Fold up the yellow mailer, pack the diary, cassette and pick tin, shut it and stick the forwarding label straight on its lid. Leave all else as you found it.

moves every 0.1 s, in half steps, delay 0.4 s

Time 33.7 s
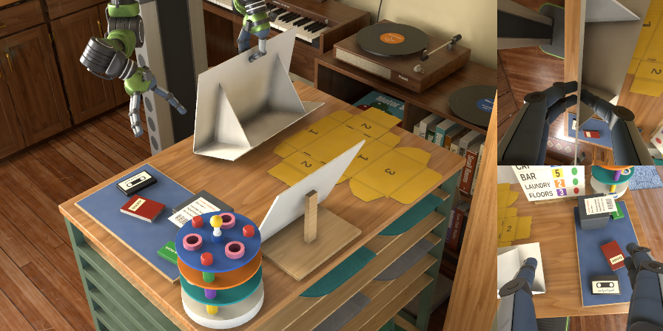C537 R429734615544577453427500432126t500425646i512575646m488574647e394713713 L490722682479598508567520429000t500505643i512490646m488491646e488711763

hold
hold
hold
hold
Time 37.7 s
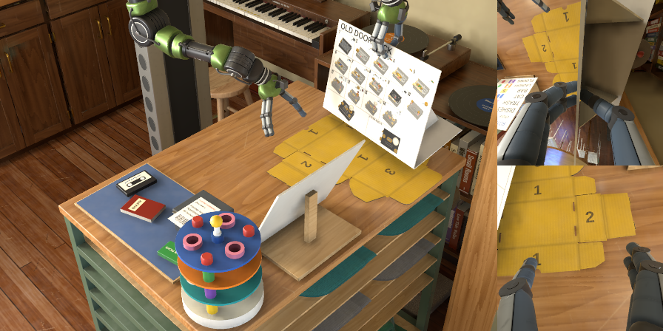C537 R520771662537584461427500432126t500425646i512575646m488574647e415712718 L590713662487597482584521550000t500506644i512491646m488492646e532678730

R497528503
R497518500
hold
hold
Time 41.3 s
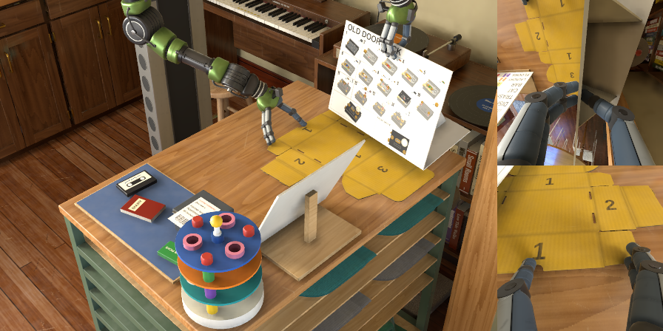C537 R517786674547569445427495432126t500424645i512575646m488575647e405714725 L593713661487597481583521552000t500506644i512491645m488492646e534676729

Rt500481485i500519486m500519486
Rt500489491i500512491
hold
hold
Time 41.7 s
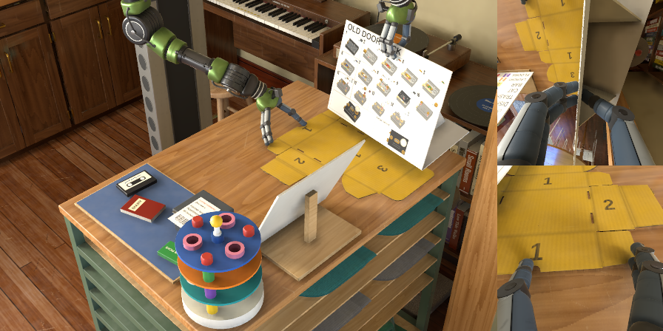C537 R516787674546569445427495432126t500412639i512587640m488587640e405714726 L593713661487597481583521552000t500507644i512491645m488492646e534676729

hold
R520492474510500507500
R542486449519502513500
R561482426526502517500
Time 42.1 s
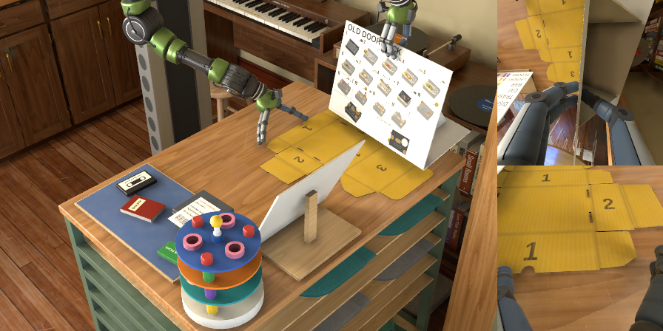C537 R516787674546570445427494432126t500397627i512602629m488601629e405714726 L593713661487597481583521552000t500507644i512491645m488492646e534676729

R567488420527502521500
R568496419527502521500
R566504424523502520500
R546512447517502514500
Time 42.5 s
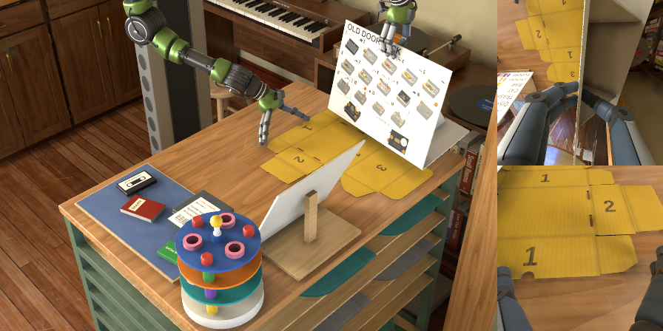C537 R520786670543574449427495431126t500397627i512603629m488601629e413712721 L593713661487597481583521552000t500507644i512491645m488492646e534676729

R522516471
R504518493
R494518500
R482514513
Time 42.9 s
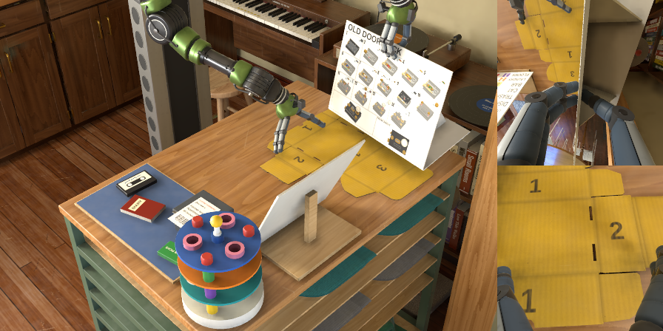C537 R531787657534585459427496432126t500397627i512603629m488601629e433703707 L593714661487597481583521552000t500507644i512491645m488492646e534676729

R466508526
R452506537m500502499
R444506543
R443506545
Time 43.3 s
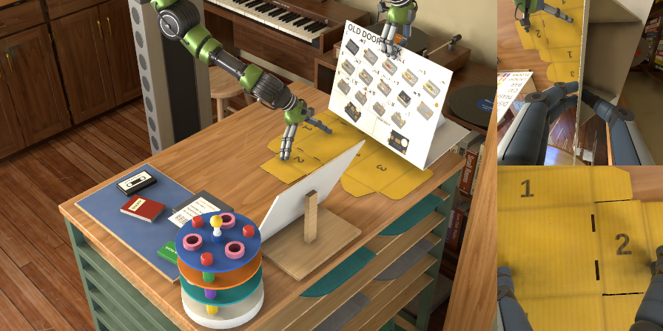C537 R533790655532587462427497432126t500397626i512603629m488601629e436701705 L593713661487597481583521552000t500507644i512491645m488492646e534676730

R443504545t500502501
R443504545m500498501
R445504542
R458506532m500497502 Li500510496
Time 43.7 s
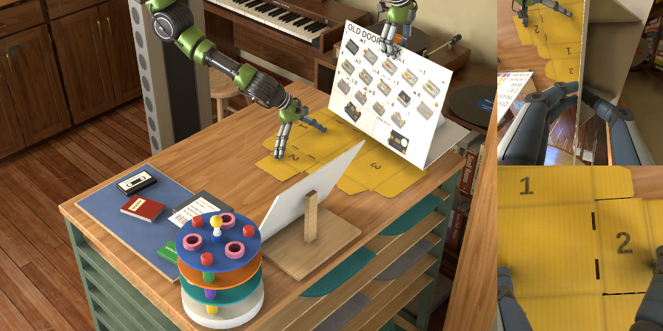C537 R527790659532587462427497432126t500396626i512603629m488604627e427707711 L593714661487597481583521552000t500507644i512491645m488492646e534676729

hold
R486506511
Rt500498498
hold
